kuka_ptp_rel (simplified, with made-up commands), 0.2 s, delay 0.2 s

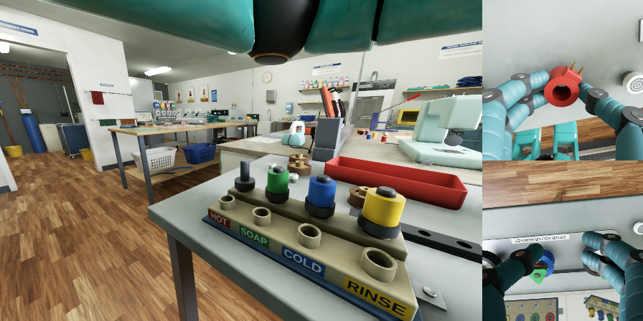R joints 120 89 -110 112 110 -78 -59, 406 -336 142, 1 0 -100, -15 99 -1, 40, tips 0 -29 146, 12 28 147, -12 28 146. L joints 97 18 -77 82 -89 86 -13, 411 -94 39, -1 -2 -100, -10 -99 2, 26, tips 0 22 145, 12 -22 147, -12 -20 147. Torso joints 484. Base. Camera 172 68 187, 66 70 -28, 73 -68 0

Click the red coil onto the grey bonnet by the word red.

R: GRIP(39.9)
L: PTP_REL {A1 3.38, A2 1.71, A3 2.65, A4 0.15, A5 3.24, A6 3.24, A7 4.29}
L: GRIP(11.2)
